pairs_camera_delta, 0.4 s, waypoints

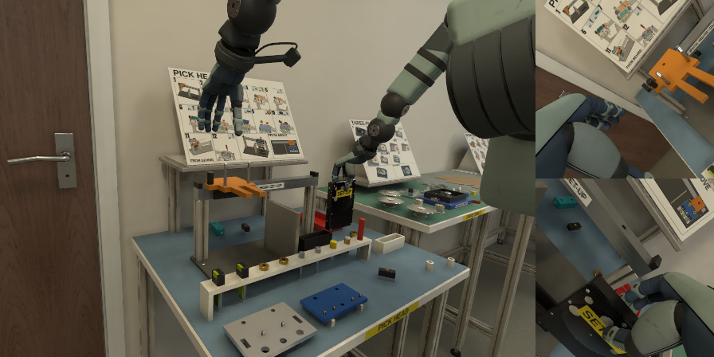R 224 26 913, -5 98 20, -58 -19 79, 14, tips 13 27 104, 20 54 105, 5 54 105, -8 35 47. L -79 -92 558, -5 98 21, 58 20 -79, 81, tips 13 10 103, 18 -89 104, 3 -89 105, -11 -90 102. Base. Camera 401, 5 -98 -21

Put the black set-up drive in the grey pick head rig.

R: position x=-75 y=+10 z=-21 rotation rx=+0.2 ry=-0.6 rz=+0.3 grip=-14 thumb thumb_x=+2 thumb_y=+23 thumb_z=-10 index index_x=-2 index_y=-12 index_z=-5 middle middle_x=-1 middle_y=-13 middle_z=-6 ring ring_x=+0 ring_y=+0 ring_z=+0 | L: position x=-1 y=+0 z=-1 rotation rx=+0.1 ry=+0.0 rz=+0.0 | base forward=+0 left=+0 turn_left=+0.0
